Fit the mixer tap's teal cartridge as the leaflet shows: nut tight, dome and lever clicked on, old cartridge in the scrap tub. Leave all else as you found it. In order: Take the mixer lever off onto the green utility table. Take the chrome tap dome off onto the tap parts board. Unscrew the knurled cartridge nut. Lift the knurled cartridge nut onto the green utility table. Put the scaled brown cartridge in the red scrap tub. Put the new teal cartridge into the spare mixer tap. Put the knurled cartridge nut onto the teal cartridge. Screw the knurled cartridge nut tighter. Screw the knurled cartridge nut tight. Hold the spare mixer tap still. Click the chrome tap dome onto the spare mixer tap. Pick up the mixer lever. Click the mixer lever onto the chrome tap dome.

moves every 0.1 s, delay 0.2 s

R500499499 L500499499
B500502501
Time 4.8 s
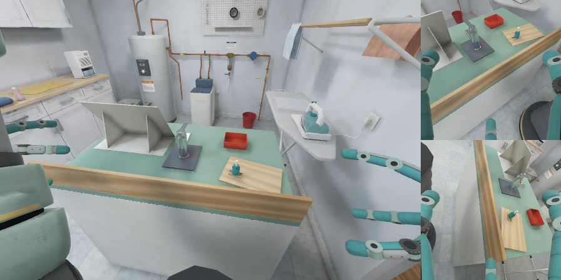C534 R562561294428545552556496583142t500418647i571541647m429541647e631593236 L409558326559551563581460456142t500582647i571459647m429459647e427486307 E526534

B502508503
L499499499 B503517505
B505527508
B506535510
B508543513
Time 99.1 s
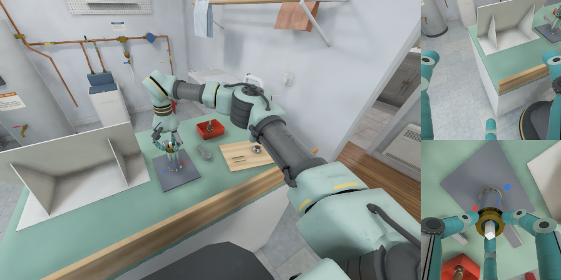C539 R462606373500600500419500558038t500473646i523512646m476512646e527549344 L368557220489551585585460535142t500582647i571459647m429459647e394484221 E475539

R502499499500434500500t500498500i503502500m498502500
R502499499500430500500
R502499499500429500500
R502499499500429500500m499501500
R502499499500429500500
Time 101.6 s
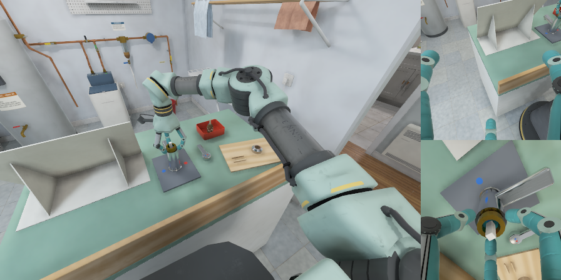C539 R462606373500600500552500585047t500468646i527515646m472516647e525537342 L368557220489551585585460535142t500582647i571459647m429459647e394484221 E475539

hold
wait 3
Rt500507501i494497501m507496500
Rt500511501i490495501m511494500
Rt500511500i490495500m511494500
Rt500501499i497499499m503499499
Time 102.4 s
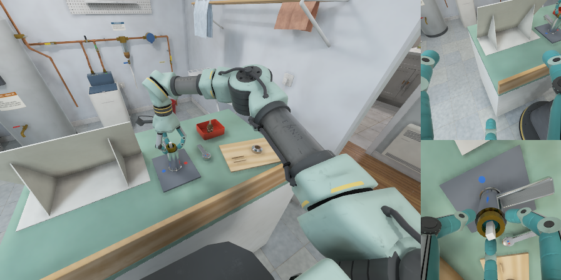C539 R462606373500600500544500590041t500471647i525514647m475514647e525537342 L368557220489551585585460535142t500582647i571459647m429459647e394484221 E475539

Rt500507496i490494494m511494494
Rt500513493i482489489m519489489
Rt500516492i479488488m521488488
Ri480489489
R502498499500512501500t500510496i487493494m514493493
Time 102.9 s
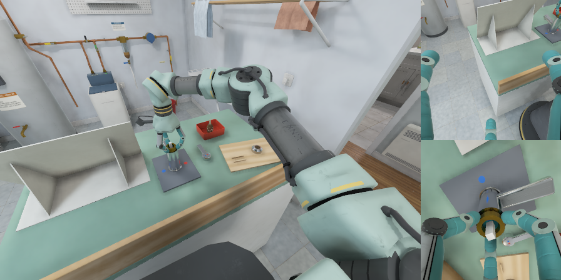C539 R462606373500600500544500590033t500475646i521512646m478512646e525537342 L368557220489551585585460535142t500582647i571459647m429459647e394484221 E475539

R502498499500534501500
R502498499500555501500
R501498499500567500500i485494493
R501498499500571500500
R501498499500572500500
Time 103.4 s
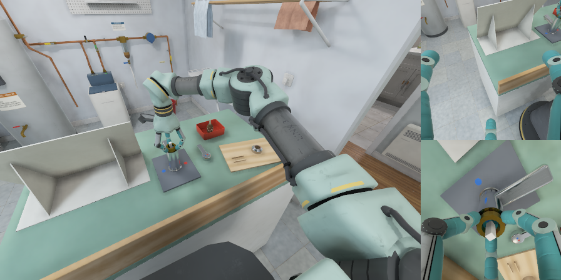C539 R462606373500600500568500573033t500476646i522511646m479513646e526537342 L368557220489551585585460535142t500582647i571459647m429459647e394484221 E475539

R501498499500573500500i484493493m514490493e499507500
R502498499500573500500t500512495i482492492m516489492
R502498499500573500500t500510496i484493493m514490493
R501498499500573500500t500512495i482492492m516489492
R501498499500573500500t500514494i480491490m518488490
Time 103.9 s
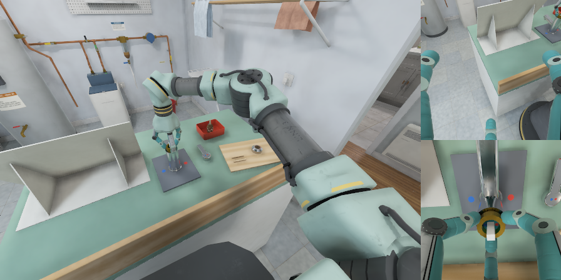C539 R462606373500600500596500471033t500476646i522512646m479513646e526539342 L368557220489551585585460535142t500582647i571459647m429459647e394484221 E475539

R501498499500573500500i479490489m519487489
R502498499500572500500m519487490
R501497499501572500500m518487490
R501497499501573500500
R501497499500573500500t500513494i481492491m516489491e498511501
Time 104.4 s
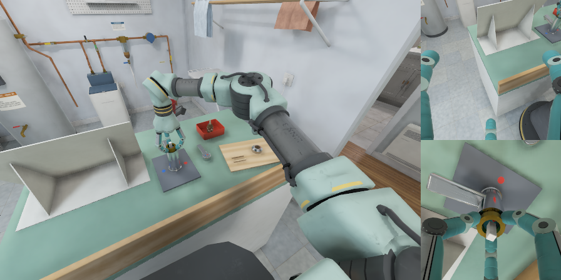C539 R462606373500600500534499406033t500476646i522512646m479512646e526541343 L368557220489551585585460535142t500582647i571459647m429459647e394484221 E475539

R501497499500573501500t500515494i479491490m518488490
R501497499500573501500
R501497499500573500500m518487490
R501497499500573500500
R501497499500573500500
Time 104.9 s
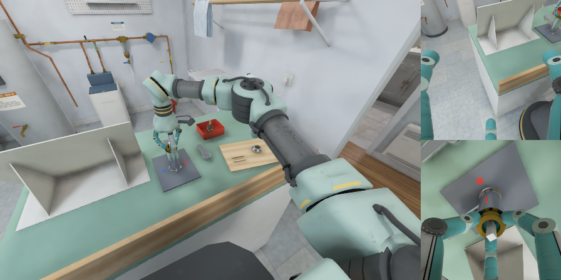C539 R462606373500600500429500429033t500476646i522512646m479512646e527545343 L368557220489551585585460535142t500582647i571459647m429459647e394484221 E475539

R501497499500573500500
R501497499500572500500
R502497499500572500500
R502497499501560500500t500510496i485495494m512492494
R502497499501539500500t500512495i484494493m515491493
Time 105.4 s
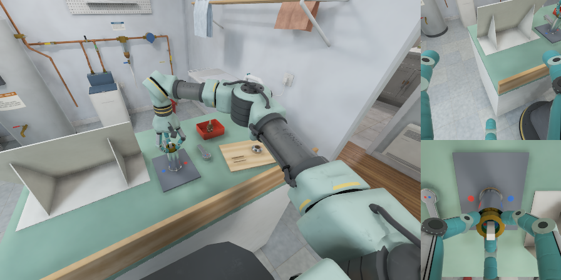C539 R462606373500600500401500514033t500475646i521511646m479511646e527547344 L368557220489551585585460535142t500582647i571459647m429459647e394484221 E475539

hold
R501497499500506501500
Rt500510496i486495494m513491494
hold
Rt500508497i489496496m510493496
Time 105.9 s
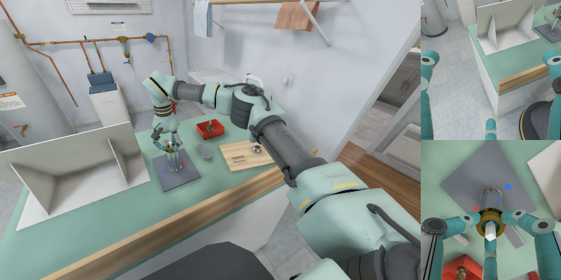C539 R462606373500600500422500563033t500475646i521512646m478512646e527549344 L368557220489551585585460535142t500582647i571459647m429459647e394484221 E475539

Rt500503499i496498499m504498499
R502497499500499500500t500499500i501500500m500501500
R502498499500494500500t500498500i502501500m499501500
R502499499500486500500t500497500i503502500m498502500
R502499499500468500500t500496500i503502500m497502500
R502500499500451500500t500496500i504502500m496503500
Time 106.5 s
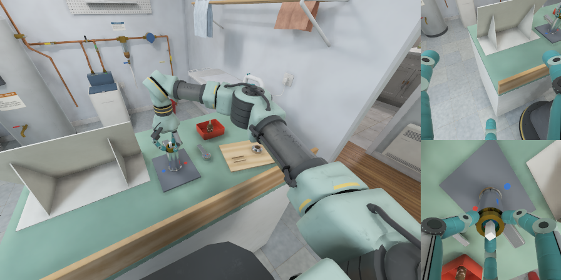C539 R462606373500600500420500561038t500473646i523513646m476513647e527548344 L368557220489551585585460535142t500582647i571459647m429459647e394484221 E475539

R502499500500439500500i503502500m497502500
R501499499500434500500
R502499499500432500500
R501499499500431500500
R502499499500431500500
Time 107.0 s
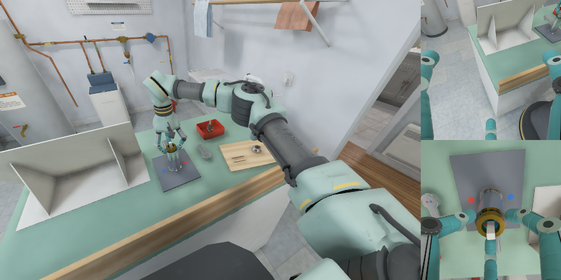C539 R462606373500600500400500493047t500468647i527515647m472515647e527546344 L368557220489551585585460535142t500582647i571459647m429459647e394484221 E475539

R501499499500432500500
R502499499500432500500
R501498499500432500500
R502498499500431500500
R502499499500431500500
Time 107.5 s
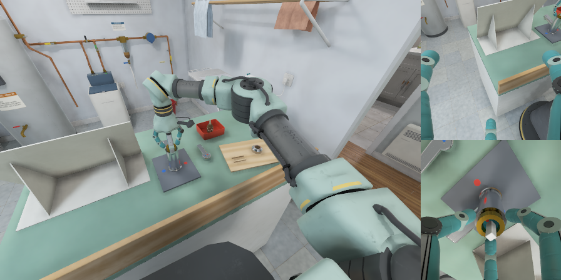C539 R462606373500600500442500419047t500468647i527516647m472516647e526543343 L368557220489551585585460535142t500582647i571459647m429459647e394484221 E475539

R502499499500431501500
R501499499500432500500
R501498500500432500500
R501499499500432500500
R502499499500431500500
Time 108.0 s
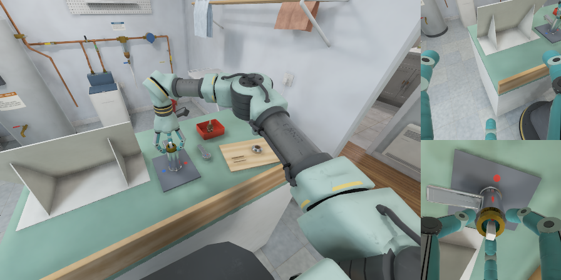C539 R462606373500600500543500410047t500468647i527516647m472516647e526540343 L368557220489551585585460535142t500582647i571459647m429459647e394484221 E475539

R502499499500431501500
R502498499500431501500
R502498500500432500500
R502499499500432500500
R501499499500432500500
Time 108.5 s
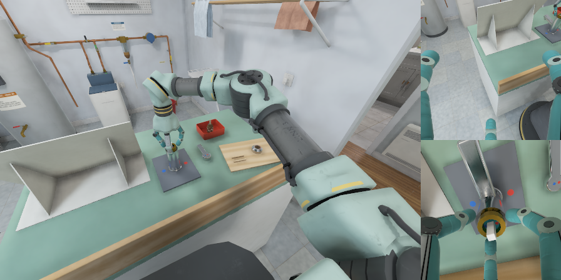C539 R462606373500600500599500485047t500468647i527516647m472516647e526539342 L368557220489551585585460535142t500582647i571459647m429459647e394484221 E475539

R501499499500431500500
R502499499500435500500
R502499500500453500500
R502498499500474500500
hold
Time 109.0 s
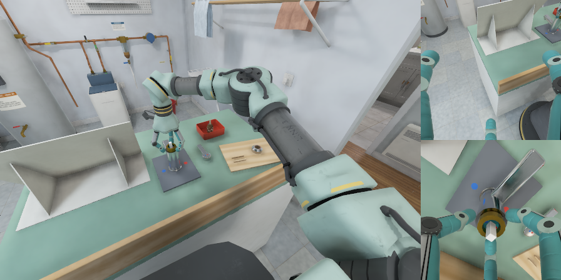C539 R462606373500600500570500572047t500468647i527516647m472516647e525537342 L368557220489551585585460535142t500582647i571459647m429459647e394484221 E475539

hold
hold
hold
Rt500508500i493496500m508496500
Rt500512500i490494500m511494500
Rt500512500i489494500m511494500
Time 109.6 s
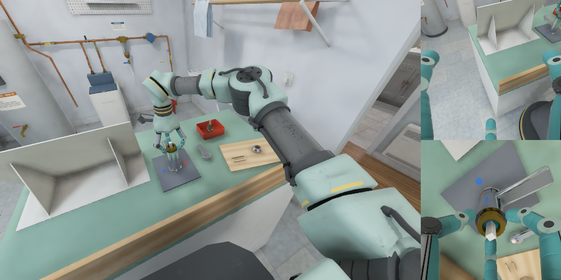C539 R462606373500600500559500581047t500468647i527515647m472515647e525537342 L368557220489551585585460535142t500582647i571459647m429459647e394484221 E475539

Rt500503499i495498498m505497498
Rt500508495i487493493m513493492
Rt500515491i479488487m521488487
R501499500500512501500t500516492i479488488m521488488
R501498499500533501500m521489489
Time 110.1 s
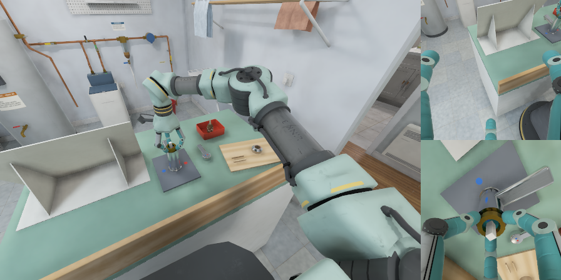C539 R462606373501600500559500581034t500475646i522512647m478512647e525537342 L368557220489551585585460535142t500582647i571459647m429459647e394484221 E475539

R502498499500553501500
R502498499500565500500
R501498499500570500500
R501498499500571500500
R501498499500571500500
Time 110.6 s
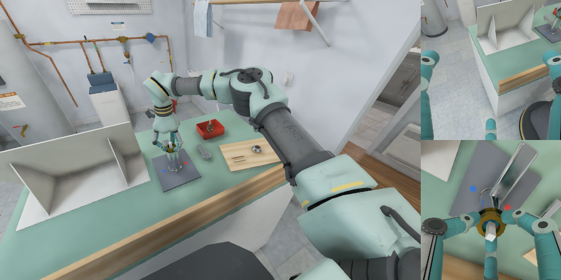C539 R462606373500600500596500527033t500476646i522511646m479513646e526538342 L368557220489551585585460535142t500582647i571459647m429459647e394484221 E475539

R502498499500571500500
R502498499500571500500e498507501
R502498499500571500500i478491489m519487489
R502498499500571500500
R501498499500571500500
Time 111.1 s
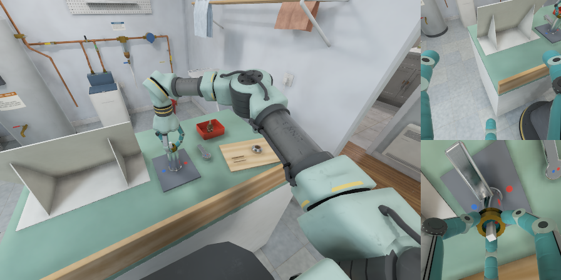C539 R462606373500600500574500433033t500476646i522511646m479513646e526540343 L368557220489551585585460535142t500582647i571459647m429459647e394484221 E475539

R501498499500571500500
R501498499500571500500
R502498499500571500500
R502498499501571500500
R502498499501571500500
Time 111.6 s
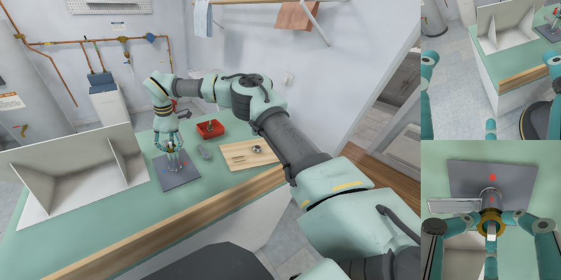C539 R462606373500600500494500400033t500476646i522512646m479512646e526541343 L368557220489551585585460535142t500582647i571459647m429459647e394484221 E475539

R501498499500571500500e499510500
R501498499500568500500
R501498499500561501500
R501498499500553500500m518486489
R502498499500545500500
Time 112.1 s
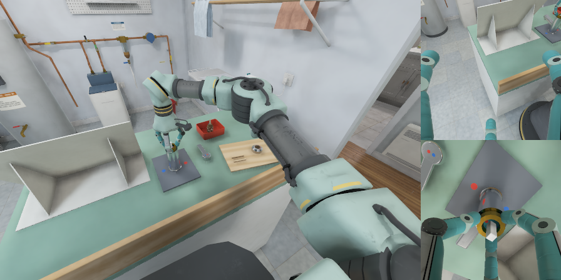C539 R462606373500600500413500450033t500476646i522511646m480512646e527544343 L368556220489551585585460535142t500582647i571459647m429459647e394484221 E475539

R501498499500539500500
R501497499501533500500i477493489m517486490
R501497499501524500500
R501497499500514500500i476497489m515483490
hold
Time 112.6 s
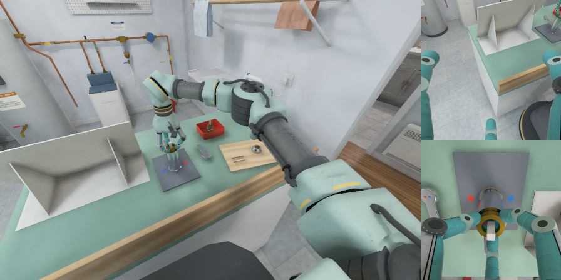C539 R462606373500600500401500510032t500476646i523508646m481514646e527546344 L368556220489551585585460535142t500582647i571459647m429459647e394484221 E475539

Ri475498489m514481490
hold
hold
R502497499501513501500i475498489m514480490
R502497499501523500500
